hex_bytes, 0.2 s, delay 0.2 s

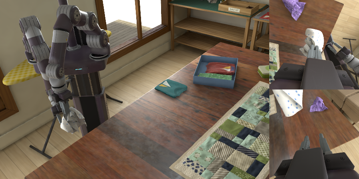R -483 1003 1167, 38 64 -67, -87 0 -50, 34. L -408 797 1031, -1 100 -1, -78 0 63, 3. Base. Camera 1214, -5 56 83, 100 9 0

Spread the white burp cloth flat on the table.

800800800800800800A3B800800800800800800F11800800800
